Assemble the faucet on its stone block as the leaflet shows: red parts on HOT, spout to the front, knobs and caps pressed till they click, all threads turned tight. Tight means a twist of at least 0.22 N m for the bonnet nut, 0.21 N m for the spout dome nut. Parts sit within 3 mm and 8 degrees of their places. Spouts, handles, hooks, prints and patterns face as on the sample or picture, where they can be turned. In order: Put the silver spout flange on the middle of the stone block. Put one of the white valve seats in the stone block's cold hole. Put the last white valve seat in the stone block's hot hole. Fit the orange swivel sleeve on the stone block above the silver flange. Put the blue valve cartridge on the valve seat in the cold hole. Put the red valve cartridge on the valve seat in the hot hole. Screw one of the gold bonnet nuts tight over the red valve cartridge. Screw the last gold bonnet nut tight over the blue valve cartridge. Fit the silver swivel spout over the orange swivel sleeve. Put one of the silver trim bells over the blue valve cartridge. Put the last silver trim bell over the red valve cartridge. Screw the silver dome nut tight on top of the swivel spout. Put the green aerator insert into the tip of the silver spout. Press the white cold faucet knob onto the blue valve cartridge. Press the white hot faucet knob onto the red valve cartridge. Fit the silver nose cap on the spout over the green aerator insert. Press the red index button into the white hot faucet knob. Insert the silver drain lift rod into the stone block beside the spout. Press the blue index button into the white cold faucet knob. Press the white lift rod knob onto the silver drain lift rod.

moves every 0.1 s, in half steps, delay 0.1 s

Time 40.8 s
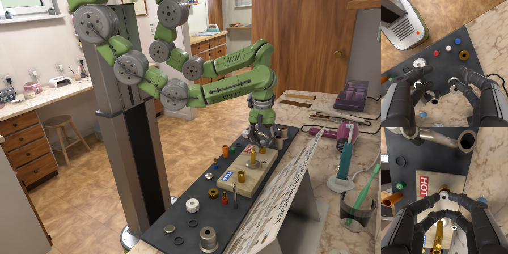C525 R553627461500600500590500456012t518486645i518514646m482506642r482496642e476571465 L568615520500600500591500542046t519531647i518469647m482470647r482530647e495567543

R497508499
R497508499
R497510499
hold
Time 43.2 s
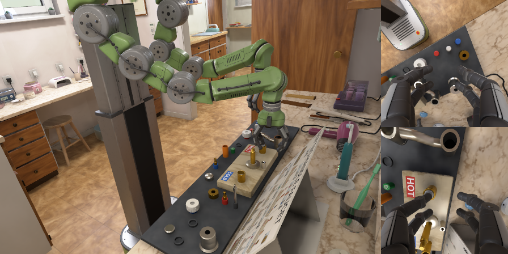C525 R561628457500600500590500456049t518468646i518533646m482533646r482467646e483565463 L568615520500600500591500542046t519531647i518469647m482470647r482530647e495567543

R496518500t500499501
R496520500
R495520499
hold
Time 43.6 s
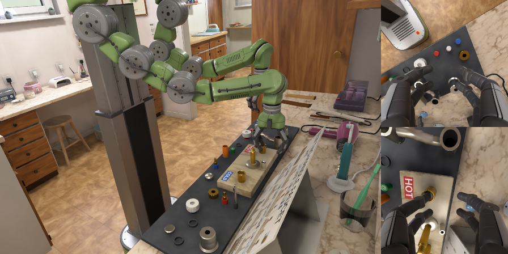C525 R561630457500600501590500456050t518467646i518533646m482533646r482467646e484564462 L567614520500600500591500542046t519531647i518469647m482470647r482530647e495567543

R496512500
hold
hold
R494504501
R494498501
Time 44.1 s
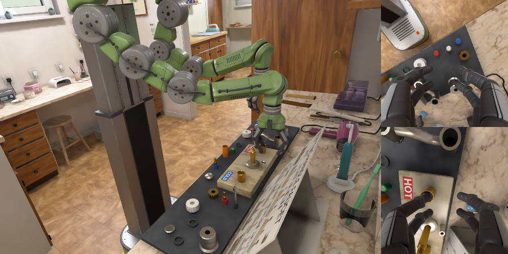C525 R561631457500600501590500456051t518466646i518533646m482533646r482467646e484564462 L568615520500600500591500542046t519531647i518469647m482470647r482530647e495567543

R496486500t500500501
R496470500 L496498498
R495440499 L488500491
R487418494t500500499 L477502481
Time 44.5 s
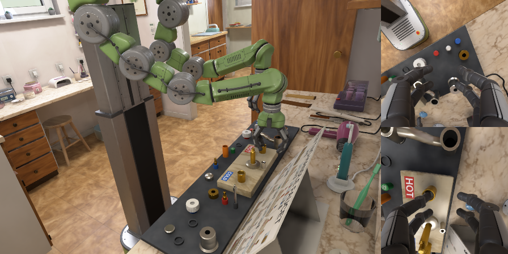C525 R561628457500600500590500456050t518467647i518533646m482533646r482467646e483565463 L568615520500600500591500542046t519531647i518469647m482470647r482530647e495567543

R468412479 L460508463
R442424464 L446514446
R420454449 L434518432
R408484440 L431518427
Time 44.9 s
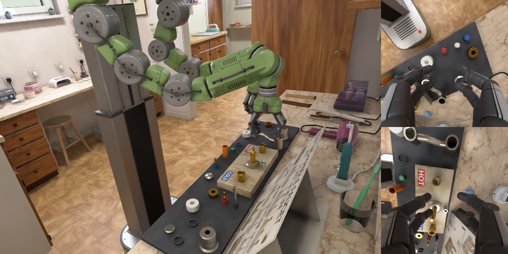C525 R555612453501600500590499456050t518467646i518533646m482533646r482467646e479567461 L561617513500600500591500542046t519531647i518469647m482470647r482530647e491569543

R402502436 L429520423
R402506436 L429520423
R403510435 L430520425
R403510435 L428520426
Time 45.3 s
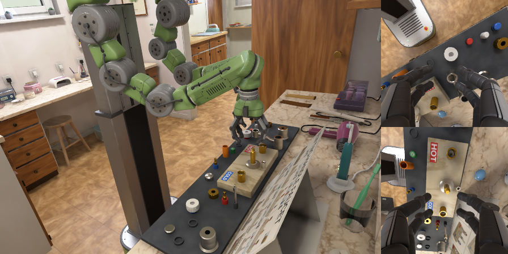C525 R535610441501600500590499456050t518467646i518533646m482533646r482467646e464573457 L547621497501600500591499542046t519531647i518469647m482470647r482530647e485573543

R401510435 L429520423
R402510436 L430520425
R402510436499500503500 L432520429
R402510436 L437518434
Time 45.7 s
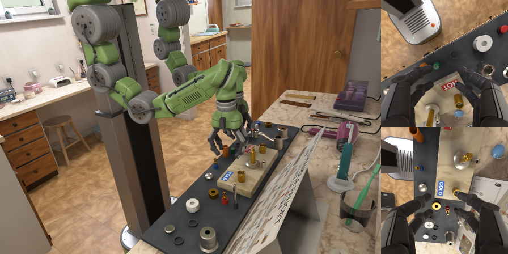C525 R516612428501600500590499456050t518467646i518533646m482533646r482467646e449577456 L532625482501600500591499542046t519531647i518469647m482470647r482530647e484576541

R405510439 L453512451
R413508444 L470506468
R435506459 L486504487
R457504474 L495502499
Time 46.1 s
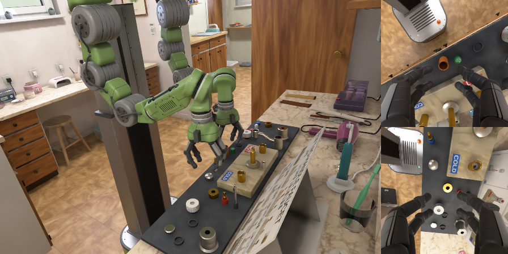C525 R497614415501600500590499456050t518467646i518533646m482533646r482467646e437578457 L522628471501600500591499542046t519531647i518469647m482470647r482530647e484577537

R481502490
hold
R498500501498500501500
hold
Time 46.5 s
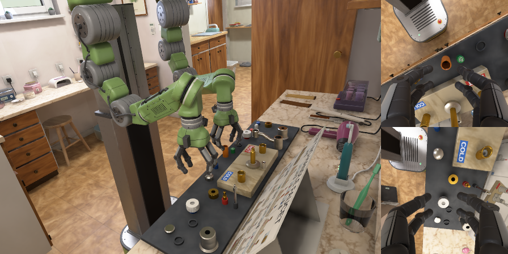C525 R491615412500600500590499456050t518467646i518533646m482533646r482467646e435579457 L521629470500600500591500542046t519531647i518469647m482470647r482530647e484577537

hold
L498498501
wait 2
R502500503
hold
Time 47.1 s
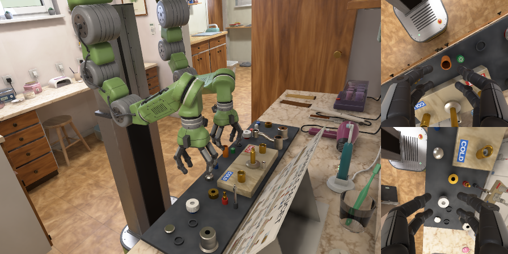C525 R491615411500600499590500456050t518467646i518533646m482533646r482467646e435579457 L521628470500600500591500542046t519531647i518469647m482470647r482530647e484577537

R499498503
hold
hold
hold
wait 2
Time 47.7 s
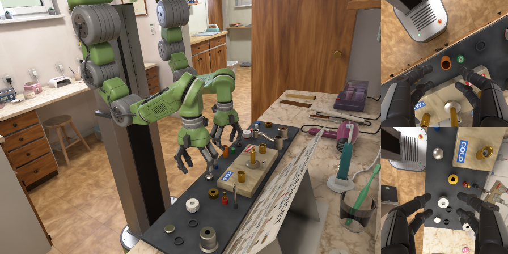C525 R491615412500600499590500456050t518467646i518533646m482533646r482467646e435579457 L521628470500600500591500542046t519531647i518469647m482470647r482530647e484577537

L499508503t500494500i500506500m500506500r500494500
L500516504t500488500i500512500m500512500r500488500
L501524506t500487500i500512500m500512500r500487500
L501528506t500487500i500513500m500513500r500487500
L500526504t500496499i500504499m500504499r500497499
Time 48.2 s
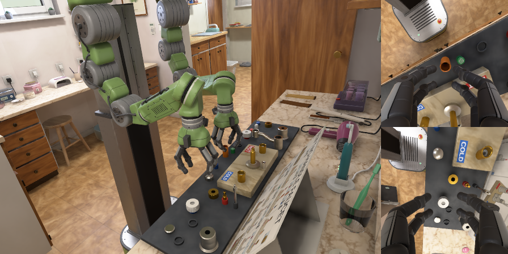C525 R491615412500600499590500456050t518467646i518533646m482533646r482467646e435579457 L522632471500600500591500542026t519521647i518479647m482479647r482521647e484578538

L499520503t500495498i500508497m500508497r500492497
L498514501t500490495i500516493m500513494r500487494
Lt500486494i500521491m500517492r500482492
Li500520492m500512494r500487494
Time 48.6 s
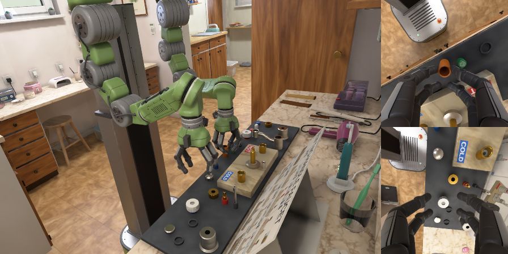C525 R491615412500600499590499456050t518467646i518533646m482533646r482467646e435579457 L522636471500600500591500542019t519517646i518482646m482489644r482511644e484580538

Li500519493m500507497
Lm500507497r500493497
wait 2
L501492502
L502478499
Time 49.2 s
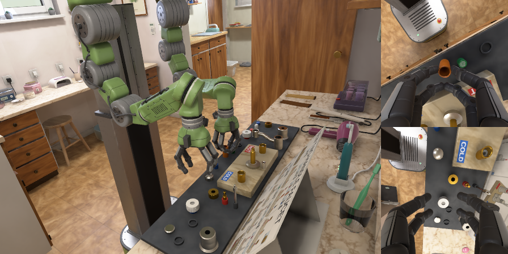C525 R491615412500600499590500456050t518467646i518533646m482533646r482467646e435579457 L522636471500600500591500542019t519517646i518483646m482494642r482506642e484580538

L507456489
L516440475
L528436456
L536438442t500489496i500516494m500505498r500495498
